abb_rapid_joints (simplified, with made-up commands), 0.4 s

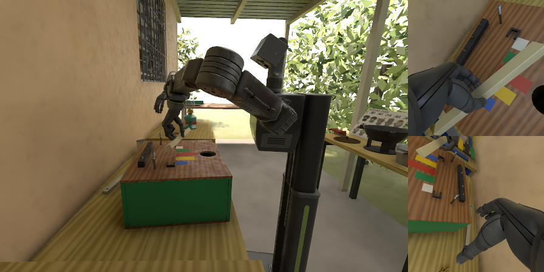R joints 119 39 -115 71 139 -66 -48, 596 -183 1173, 0 -1 -100, 35 94 -1, 81, tips 13 -10 103, 18 89 104, 3 90 105, -11 90 102, -24 88 86. L joints 127 47 -116 116 105 -74 60, 435 150 1116, -44 -2 -90, -90 8 43, 19, tips 13 -23 104, 20 -54 105, 5 -54 105, -9 -36 47, -18 -35 43. Torso joints 756. Base. Camera 238 896 1318, 12 -96 -25, -99 -13 2
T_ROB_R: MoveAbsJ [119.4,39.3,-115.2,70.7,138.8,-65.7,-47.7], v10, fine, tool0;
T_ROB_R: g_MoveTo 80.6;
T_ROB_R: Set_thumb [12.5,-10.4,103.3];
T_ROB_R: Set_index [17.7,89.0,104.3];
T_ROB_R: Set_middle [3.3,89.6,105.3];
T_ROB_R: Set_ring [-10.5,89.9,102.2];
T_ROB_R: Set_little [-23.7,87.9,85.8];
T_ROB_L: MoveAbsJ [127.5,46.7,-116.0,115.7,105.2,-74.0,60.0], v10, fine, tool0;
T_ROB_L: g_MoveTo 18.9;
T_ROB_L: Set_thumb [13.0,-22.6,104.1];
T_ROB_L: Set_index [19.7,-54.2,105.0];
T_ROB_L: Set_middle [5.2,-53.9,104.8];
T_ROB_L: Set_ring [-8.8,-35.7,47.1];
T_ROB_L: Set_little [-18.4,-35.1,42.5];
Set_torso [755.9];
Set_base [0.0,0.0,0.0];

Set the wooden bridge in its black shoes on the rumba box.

T_ROB_R: MoveAbsJ [119.4,39.3,-115.2,70.8,138.8,-65.6,-47.7], v10, fine, tool0;
T_ROB_L: MoveAbsJ [122.7,30.1,-119.1,109.7,112.9,-69.5,80.9], v300, fine, tool0;
T_ROB_L: g_MoveTo 4.0;
T_ROB_L: Set_thumb [14.9,-45.2,96.1];
T_ROB_L: Set_index [18.7,-44.0,101.0];
T_ROB_L: Set_middle [4.7,-42.6,100.1];
T_ROB_L: Set_ring [-9.0,-35.9,47.1];
T_ROB_L: Set_little [-18.1,-35.1,42.4];
